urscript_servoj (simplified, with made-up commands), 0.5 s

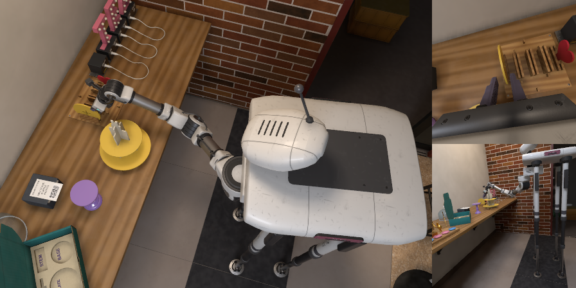R joints 59 66 -47 77 -133 86 7, 885 -342 979, 58 -10 -81, -18 -98 -1, 26. Torso joints 634. Base. Camera 339 424 2317, 0 -43 -90, -99 -9 5
servoj([1.0231, 1.1583, -0.8141, 1.3366, -2.3219, 1.4938, 0.1192])
rq_move(194)
set_torso([0.634])
set_base([0.000, 0.000, 0.0000])

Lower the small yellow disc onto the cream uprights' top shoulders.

servoj([0.9750, 1.1525, -0.8375, 1.2148, -2.3435, 1.3975, 0.0835])
set_base([0.000, 0.000, 0.0003])
